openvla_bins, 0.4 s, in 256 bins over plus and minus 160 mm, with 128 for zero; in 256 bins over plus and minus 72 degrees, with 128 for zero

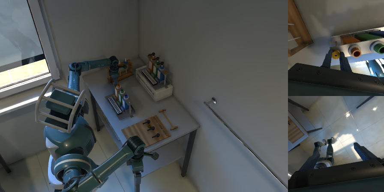R -35 348 1286, -1 69 72, 16 71 -68, 110. L -227 -115 2180, -2 69 72, 10 72 -69, 24. Base. Camera 1640, 1 -69 -72

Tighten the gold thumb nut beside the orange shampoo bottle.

128 128 128 128 128 128 255 128 128 128 128 143 144 33 128 128 128
